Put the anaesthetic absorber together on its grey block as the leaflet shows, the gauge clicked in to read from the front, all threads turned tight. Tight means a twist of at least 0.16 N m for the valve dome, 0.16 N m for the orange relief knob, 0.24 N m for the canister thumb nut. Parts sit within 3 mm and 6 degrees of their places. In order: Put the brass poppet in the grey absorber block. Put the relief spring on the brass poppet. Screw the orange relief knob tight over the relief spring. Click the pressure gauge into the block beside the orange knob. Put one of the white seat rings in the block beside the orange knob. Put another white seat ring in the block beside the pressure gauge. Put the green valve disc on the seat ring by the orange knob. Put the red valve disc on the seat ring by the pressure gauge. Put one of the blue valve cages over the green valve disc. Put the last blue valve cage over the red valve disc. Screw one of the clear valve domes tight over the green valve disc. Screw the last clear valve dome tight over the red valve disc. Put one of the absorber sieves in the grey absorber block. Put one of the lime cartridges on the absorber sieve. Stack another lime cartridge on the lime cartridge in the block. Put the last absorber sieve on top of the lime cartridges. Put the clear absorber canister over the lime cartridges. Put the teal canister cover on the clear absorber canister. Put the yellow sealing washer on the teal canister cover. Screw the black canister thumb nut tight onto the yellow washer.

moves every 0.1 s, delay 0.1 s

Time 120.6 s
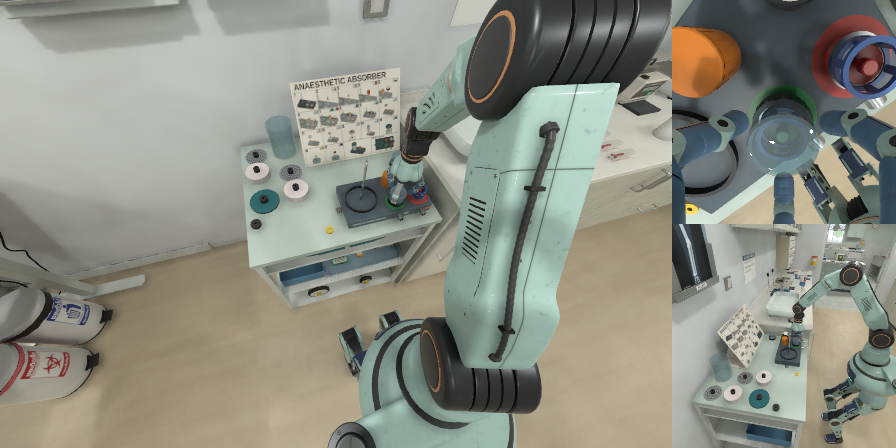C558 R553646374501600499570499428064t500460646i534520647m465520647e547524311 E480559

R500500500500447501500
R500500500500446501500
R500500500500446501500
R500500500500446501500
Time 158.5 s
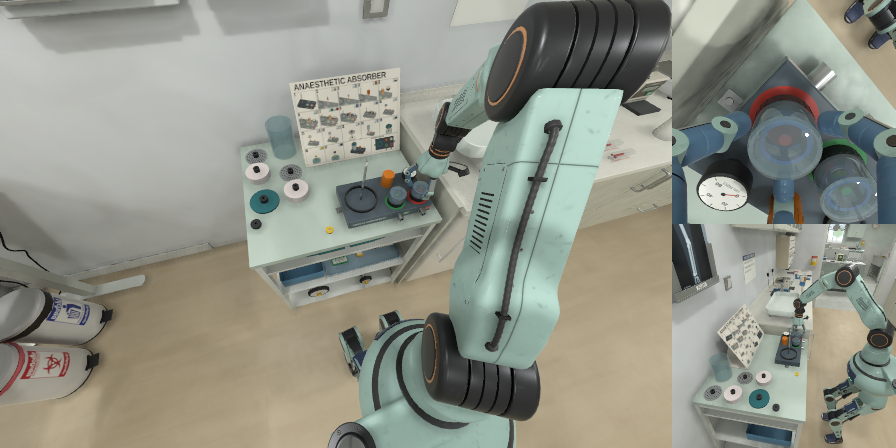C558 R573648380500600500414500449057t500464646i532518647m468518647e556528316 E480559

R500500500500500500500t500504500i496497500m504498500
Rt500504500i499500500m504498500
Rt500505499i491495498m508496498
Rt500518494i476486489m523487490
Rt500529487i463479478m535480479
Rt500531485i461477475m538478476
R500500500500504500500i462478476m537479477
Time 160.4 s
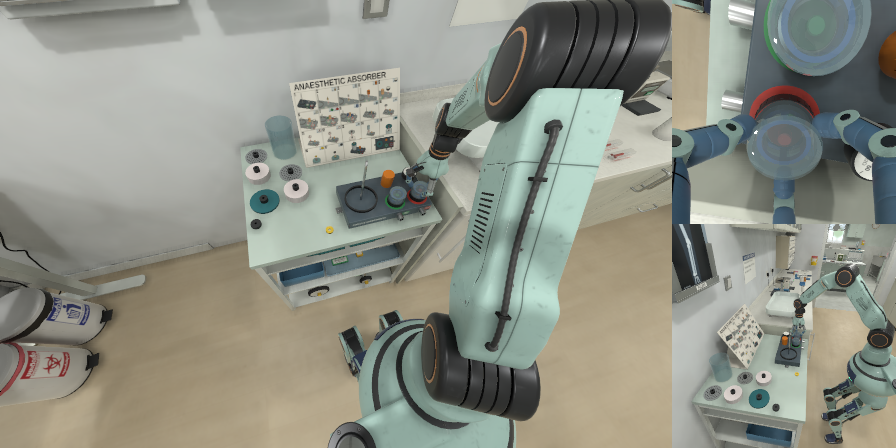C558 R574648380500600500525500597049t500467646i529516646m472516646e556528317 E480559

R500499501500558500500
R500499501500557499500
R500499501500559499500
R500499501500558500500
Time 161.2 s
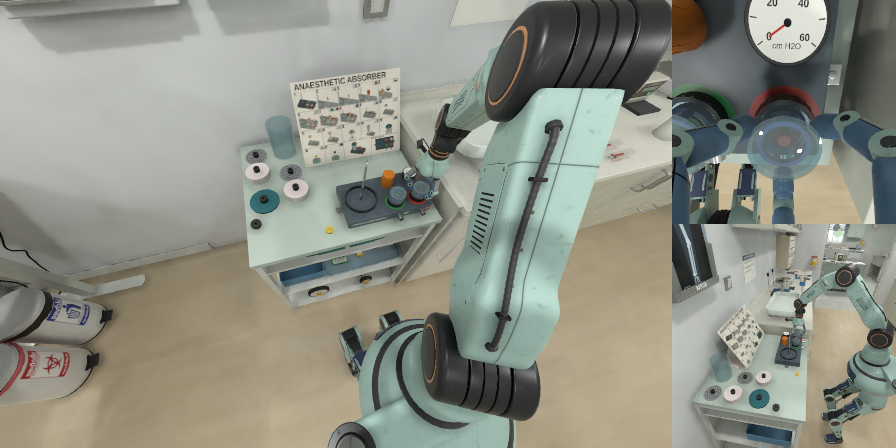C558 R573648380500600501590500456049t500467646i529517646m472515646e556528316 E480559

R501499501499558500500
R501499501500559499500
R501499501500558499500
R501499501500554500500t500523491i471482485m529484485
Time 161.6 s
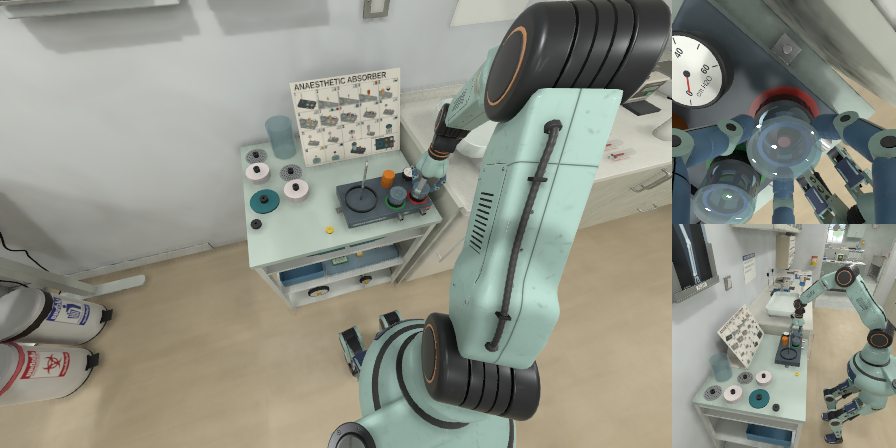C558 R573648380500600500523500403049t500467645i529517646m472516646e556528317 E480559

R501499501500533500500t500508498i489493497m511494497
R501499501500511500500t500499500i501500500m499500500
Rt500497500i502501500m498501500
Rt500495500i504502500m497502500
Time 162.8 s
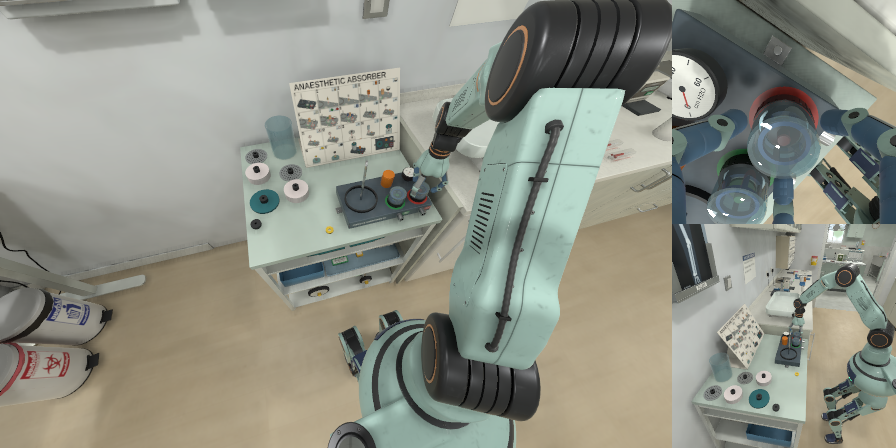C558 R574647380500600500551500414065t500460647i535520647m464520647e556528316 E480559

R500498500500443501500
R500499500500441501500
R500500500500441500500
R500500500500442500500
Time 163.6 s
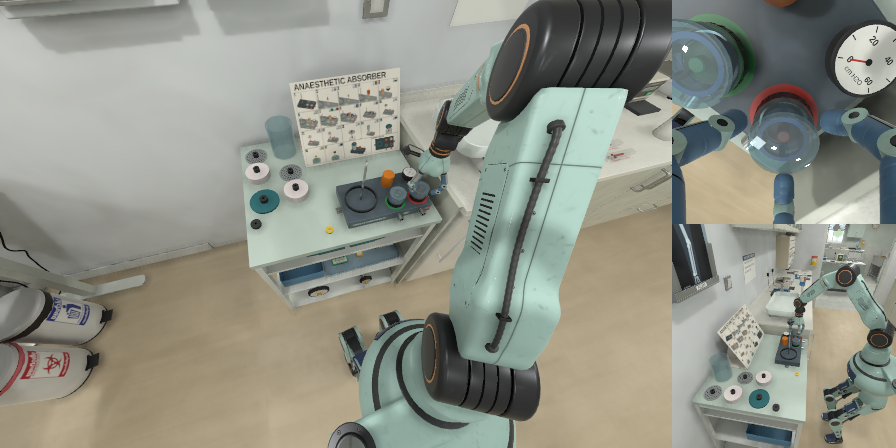C558 R573646380500600500575500566065t500460647i535520647m465520647e556528316 E480559

R500500501500442500500
R500500500500441501500
R500500500500442501500
R500500500500443500500
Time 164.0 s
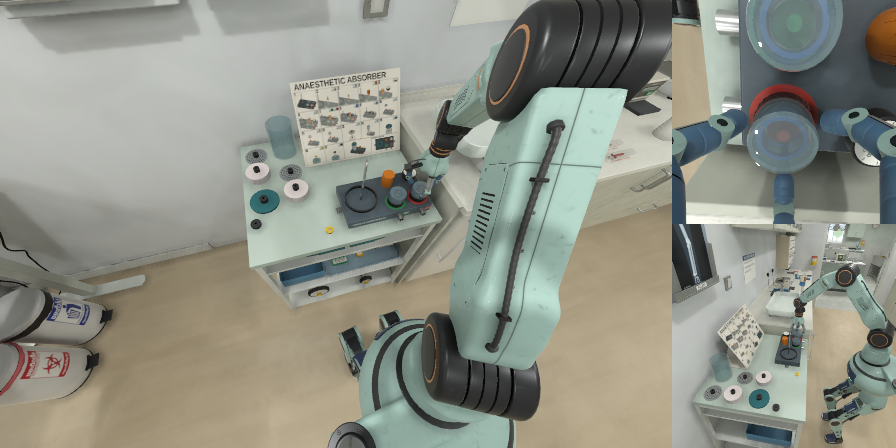C558 R573646380500600500496500600065t500460647i535520647m465520647e556528316 E480559

R500500500500442500500
R500500500500442501500
R500500500500442501500
R500500500500442500500
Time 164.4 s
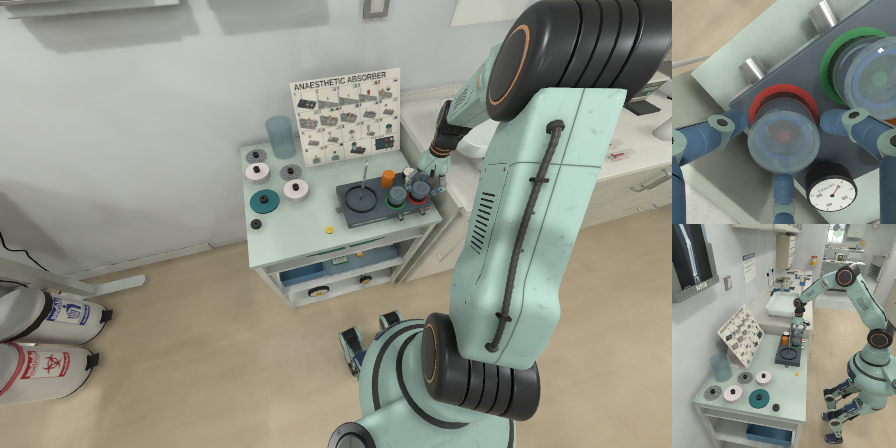C558 R573646380500600500420500560065t500460647i535520647m465520647e556528316 E480559

R500500500501442500500
R500500500500442501500
R500501500500442500500
R500503500500442500500
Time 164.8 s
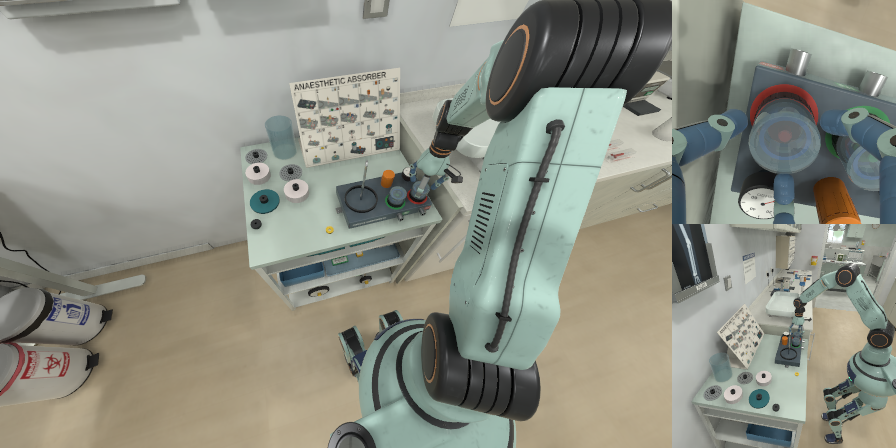C558 R573647380500600500403500476065t500460647i535520647m465520647e556528316 E480559

R500503500500442500500
R500503500500446501500t500505500i496497500m504497500
R500502500500466501500
Rt500505500i496497500m504498500
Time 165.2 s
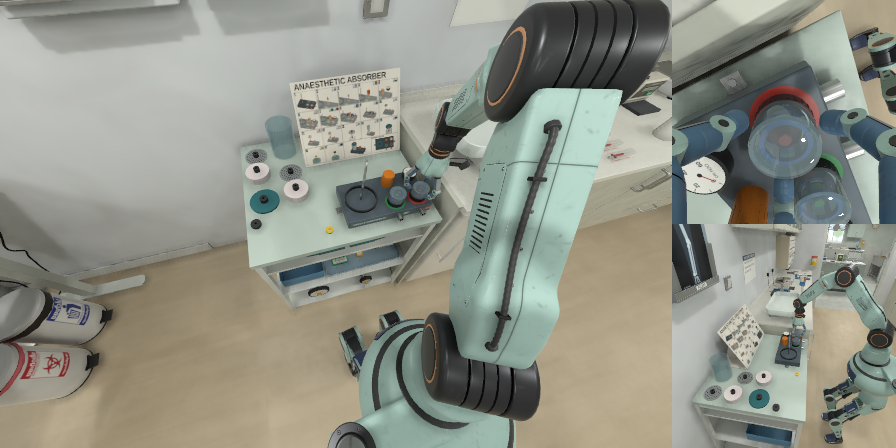C558 R573648380500600499444499417058t500463647i532518647m468518647e556529317 E480559

Rt500505500i496498500m505498500
Rt500505500i499500500m505498500
Rt500501500i499500500m501499500
Rt500512496i484491494m516491494
Rt500524490i469482485m530482485
Rt500532484i461478476m539477475
R500500500
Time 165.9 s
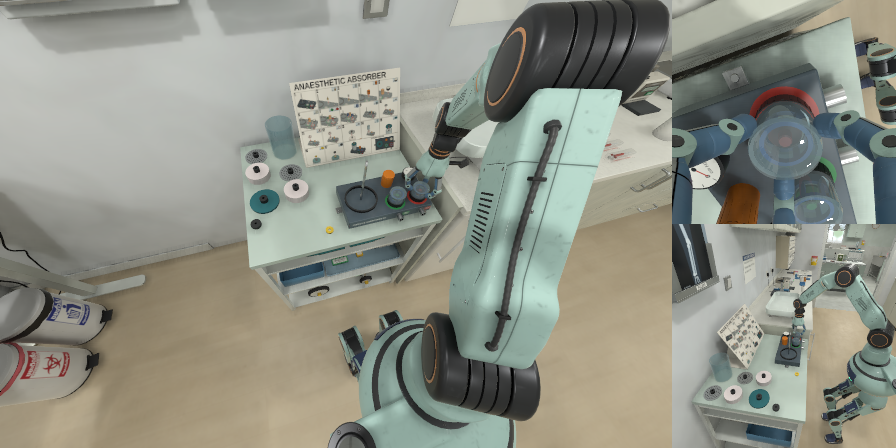C558 R574648380500600499444499417049t500469646i529517646m471517646e556529317 E480559

Rm538478476
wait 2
R500500500500523499500
R500500500500546499500
R500499500500554500500
R500499500500554500500
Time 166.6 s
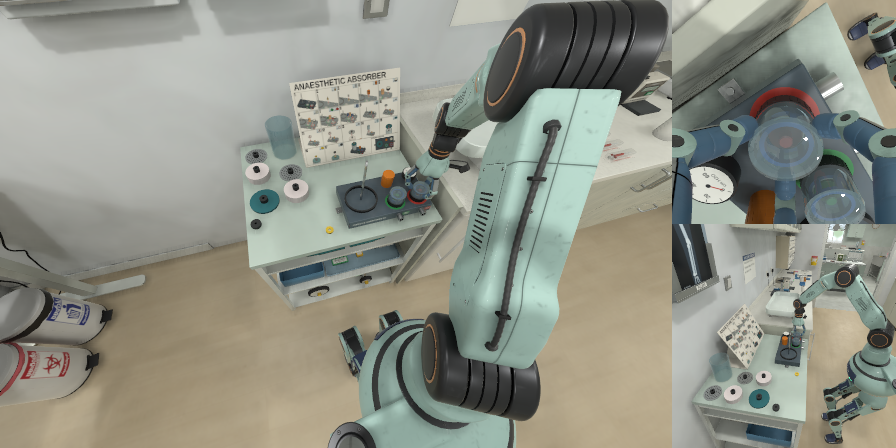C558 R574648380500600499414500449049t500469646i529516646m472518646e557529317 E480559

R499500500500555499500
R499500500500556499500
R499499500500555499500m536476477
R499499501500555499500
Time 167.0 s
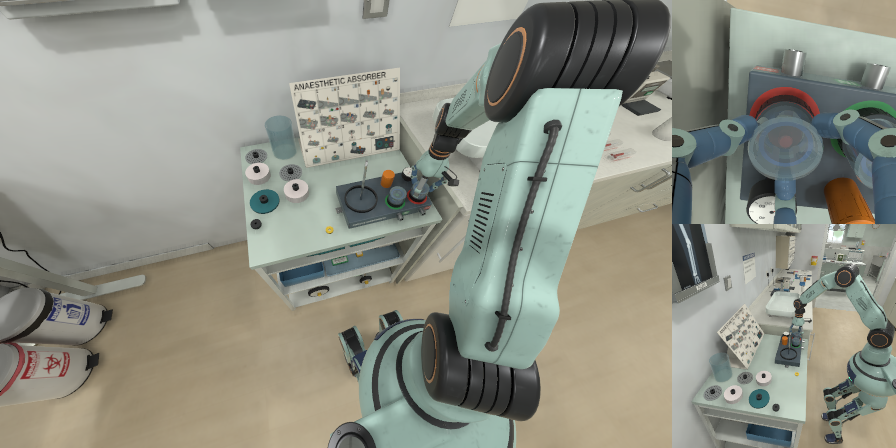C558 R574648380500600500405500530049t500469646i529516646m472518646e556529317 E480559

R500499501500555500500
R500499501500555500500
R500499501500555499500
R500499501500555499500
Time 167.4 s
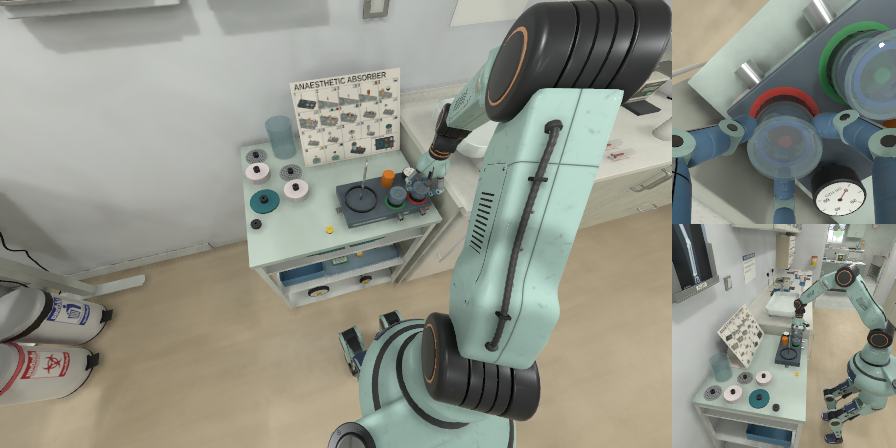C558 R573648380500600500458500591049t500468646i529516646m472517646e556528317 E480559

R500499501500555500500
R500499501500554500500
R501499501499555500500
R501499501499555500500i462481477
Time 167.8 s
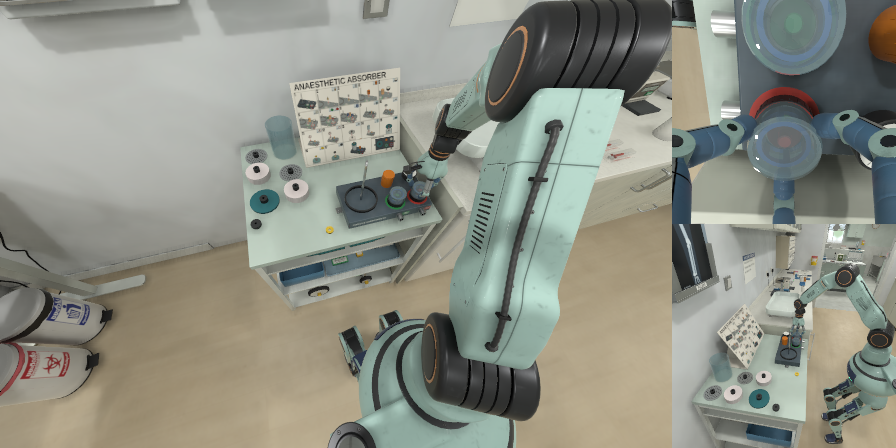C558 R573648380500600501540500592049t500468646i529516646m471517646e556528317 E480559

R501499501500554499500
R501499501500554499500
R501499501500555500500
R501499501500556500500
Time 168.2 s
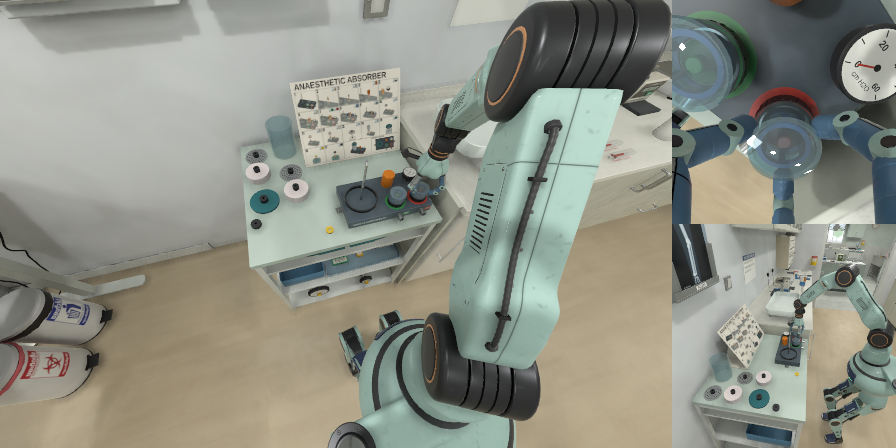C558 R573648380500600500595500532049t500468646i528516645m471516646e556528317 E480559

R501499500500555500500
R501499500500553500500
R501499500500545500500
R501499500500536500500
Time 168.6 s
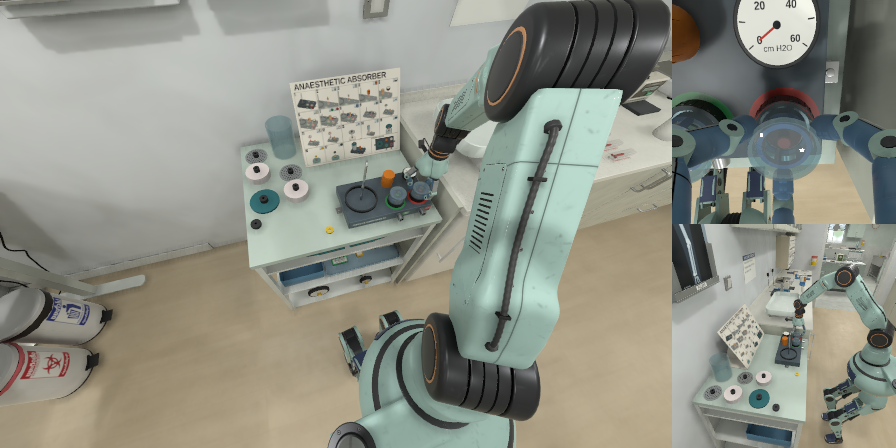C558 R573648380500600500588500453049t500468646i528516645m471516646e556528317 E480559

R501499500500531500500
R501499500500528500500
R501499500500524500500
R501499500500520500500
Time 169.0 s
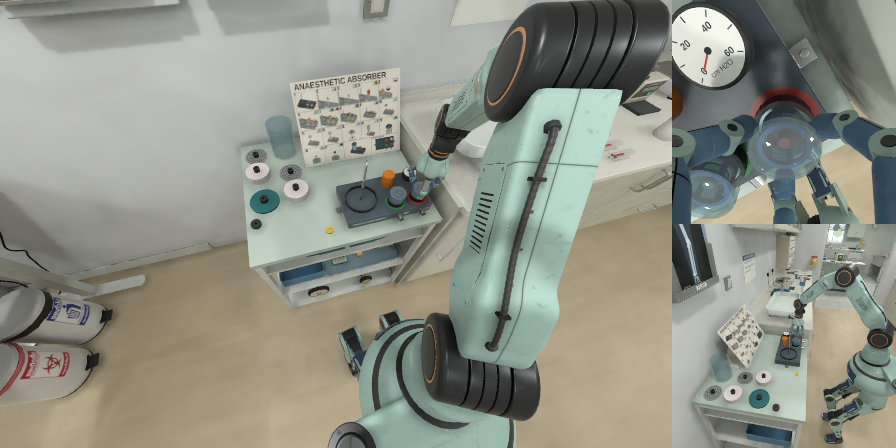C558 R573648380500600500559500419049t500468646i529515645m472518646e556529317 E480559

R501499501500517500500m534474477
R502499501500515500500i458486477m533473477
R502499501500510500500i457489477m531470477
Rt500530486i456491477m529468477
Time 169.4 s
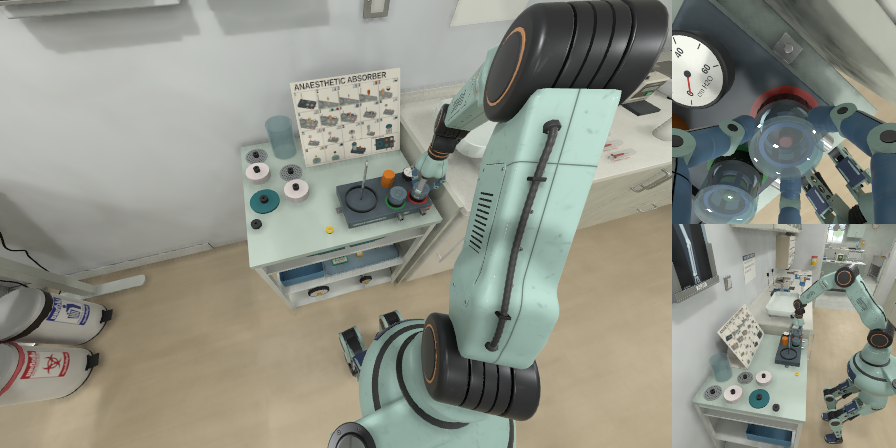C558 R573648380500600500540500408049t500469646i533509645m476522646e556529317 E480559

Ri455492477m529466477
hold
Rt500523490i463491483m526473482
Rt500508498i487497497m509491497
Rt500499500i501500500m499500500
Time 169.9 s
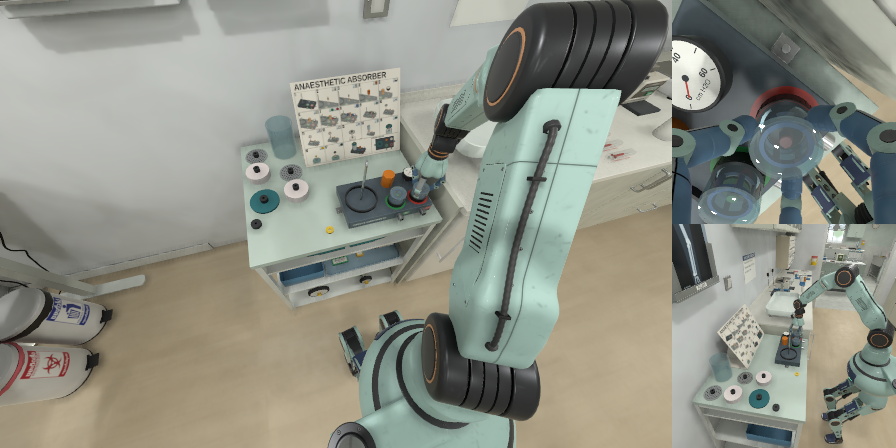C558 R573648380500600500539500408050t500468646i533509645m476522646e556529317 E480559

Rt500497500i502502500m497501500
Rt500496500i504503500m496501500
Rt500492500i504508501m492500500
Ri502508501m491500500
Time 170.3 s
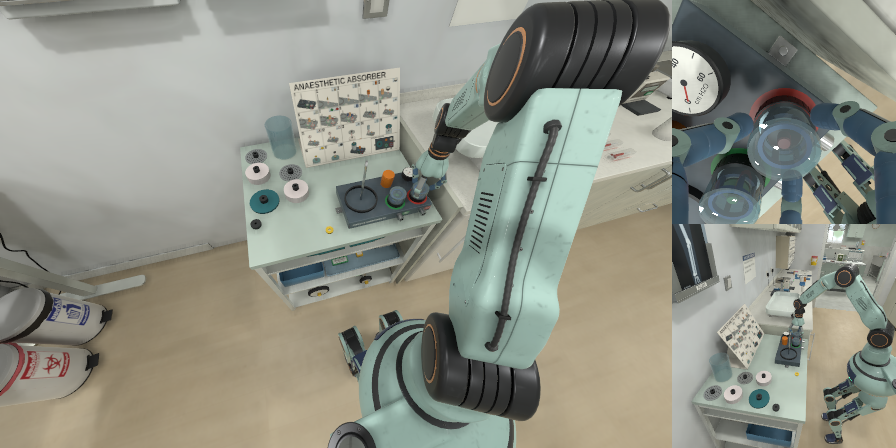C558 R573648380500600500538500407061t500462646i537513646m470524646e556529317 E480559

Ri500507500m493498500
R500498499t500506500i492501500m503493500
R500487499t500511500i489496500m509492500
R502474498500499500500t500511500i489495500m509493500
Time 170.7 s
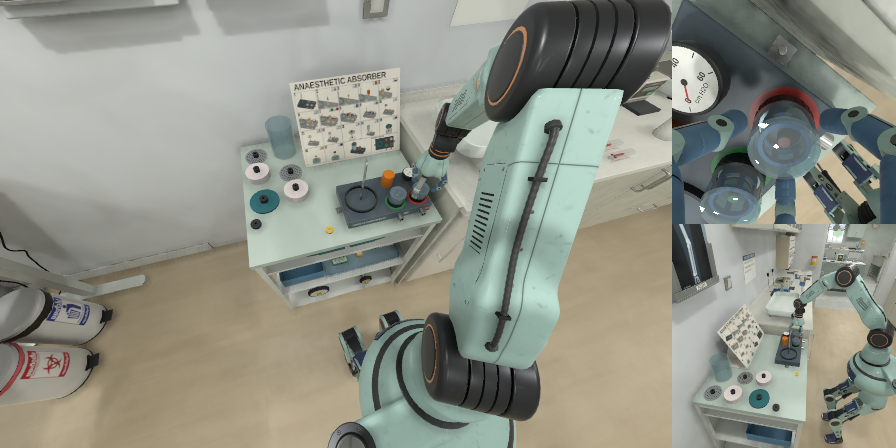C558 R573646380500600500537500407056t500464646i531518646m468519646e556527315 E480559

R510466488500493500500t500501500i499500500m501499500
R520466476500486500500t500508498i489494496m511493496
R529479464500479500500t500504500i497498500m504498500
R536491456499475500500t500503501
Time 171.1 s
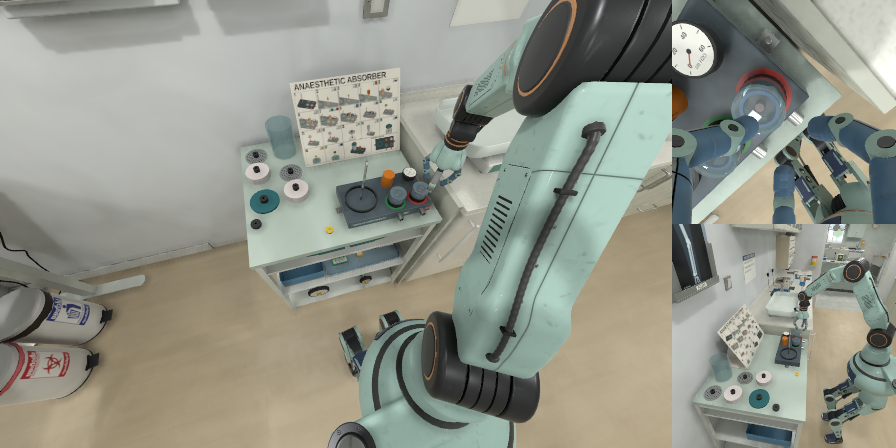C558 R582633370500600501555501417036t500473645i522513645m477513645e557519304 E480559

R537498455499474500500t500504499i495497499m505497499
R539500455500473500500t500516494i479488490m520488490
R541503456500473500500t500504499i495497498m505497498
R542507459499473500500t500494503i508505504m493504504
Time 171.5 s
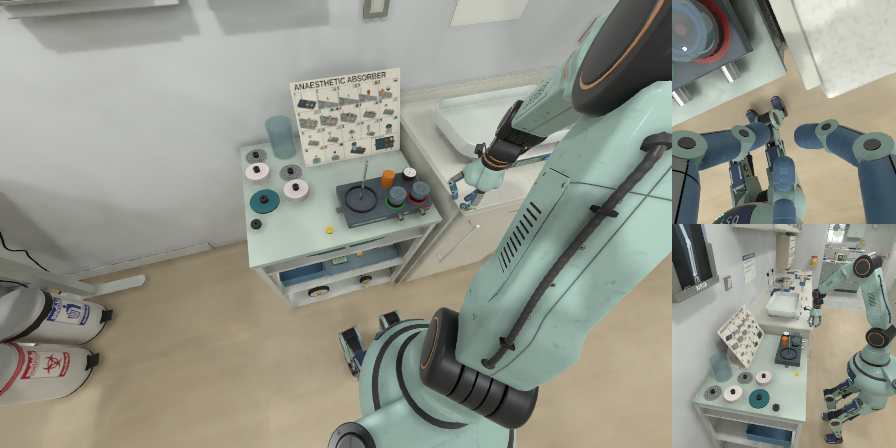C558 R599633350500600501584501445012t500483642i510506641m489506641e562514295 E480559

R544514466499474499500i513508506m488507506
R546522473499475499500
R544533482499479500500
R539540491500484499500
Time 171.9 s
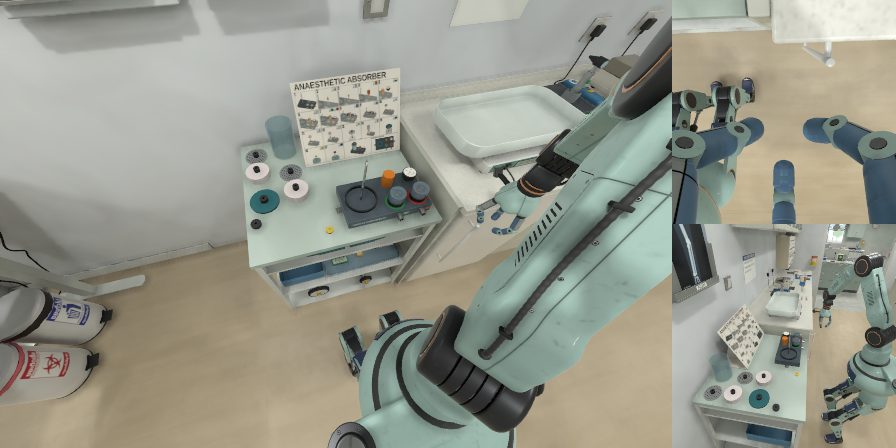C558 R618642338499600500598501478037t500473647i523513646m477513646e573518298 E480559

R526537496500490499500
R512529499500495499500
R503517500
hold
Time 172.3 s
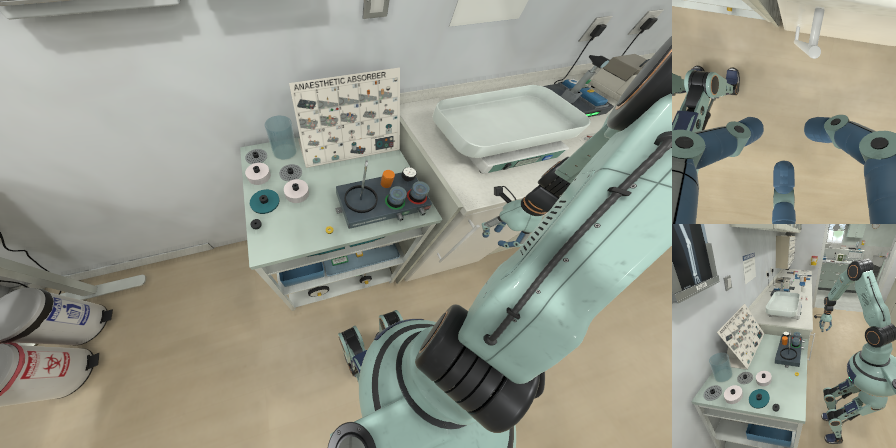C558 R626655337500600500599500488037t500473647i523513646m477513646e582525303 E480559

R500500500
hold
hold
R500495501e501495500
R499486502e501486500
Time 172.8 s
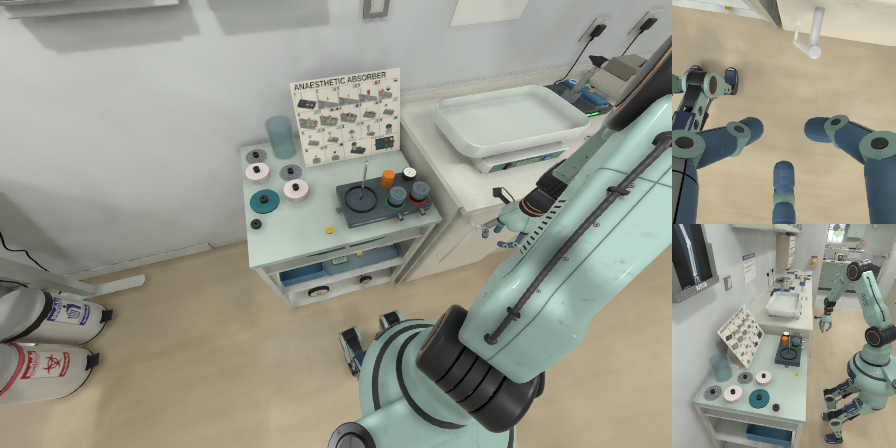C558 R626655337500600500599500488037t500473647i523513646m477513646e582524303 E480559

R499478503e501478500
R499475502e502475499
R500475501501500500500e503474499
R500479500e505476500
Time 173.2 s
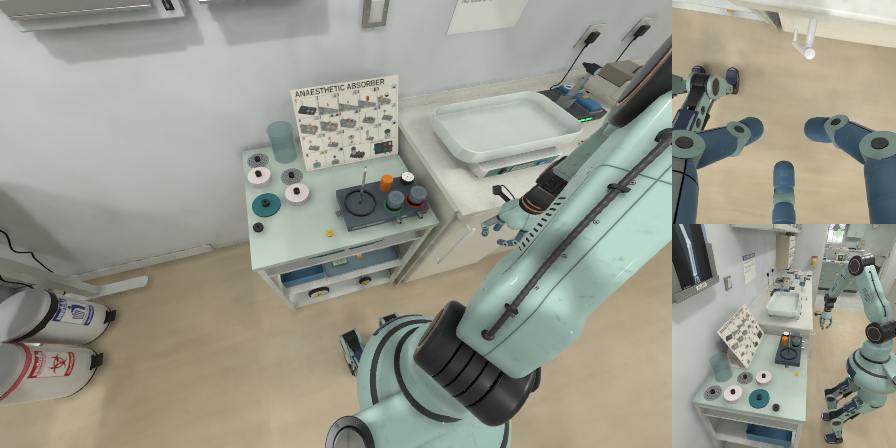C558 R625653338500600501599500488037t500473647i523513646m477513646e582522303 E480559

R500483499e507478502
R501491498499500500500e509484504
R501498497
R501502497499500500500
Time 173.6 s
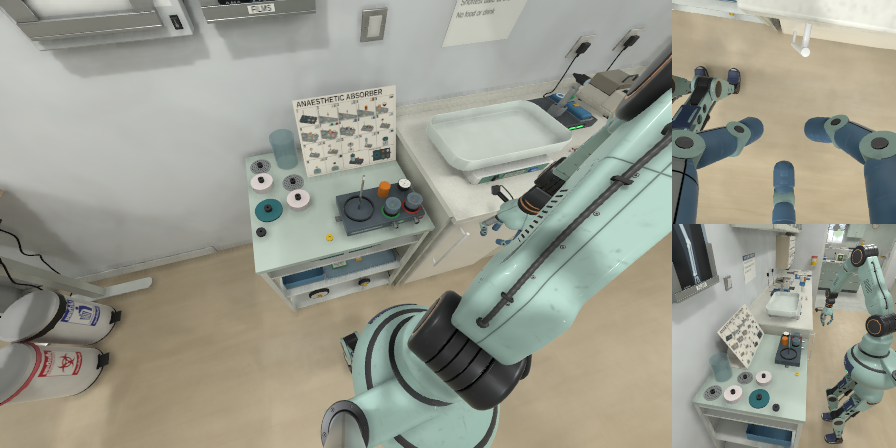C558 R625656339500600501599500488037t500473647i523513646m477513646e586524305 E480559

hold
hold
hold
hold
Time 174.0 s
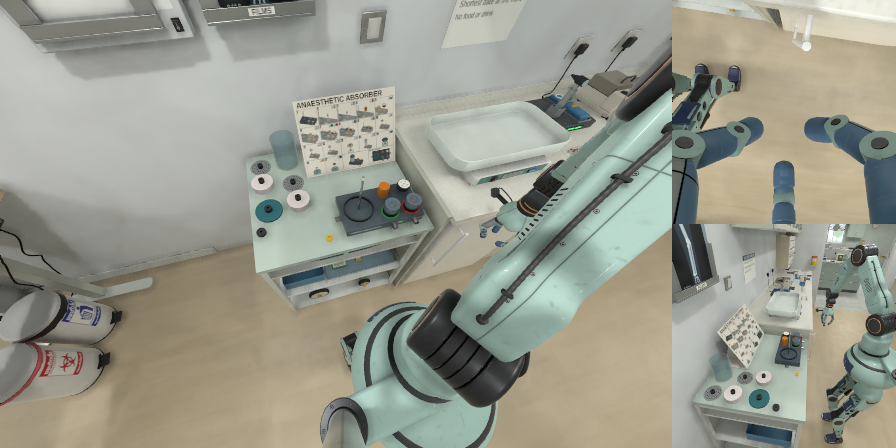C558 R625656338500600500599500488037t500473647i523513646m477513646e585524305 E480559

B501502500
B501505501
B502507501
B503509501
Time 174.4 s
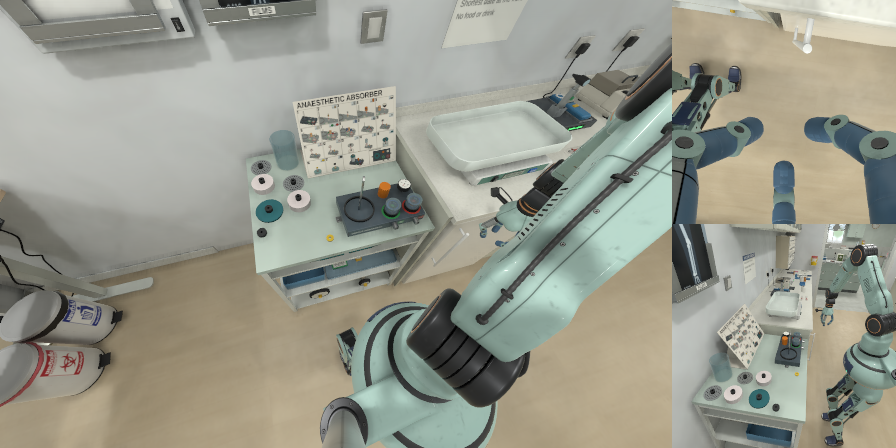C558 R625656338500600500599500488037t500473647i523513646m477513646e585524305 E480559

B503512502
B504514502
B505516502
B505518503
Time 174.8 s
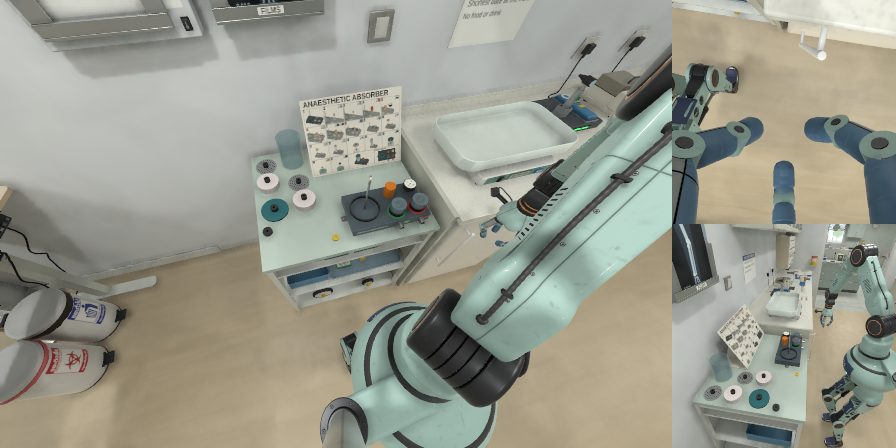C558 R625656338500600500599500488037t500473647i523513646m477513646e584524305 E480559

B505521503
B506523503
B507524504
B507526504
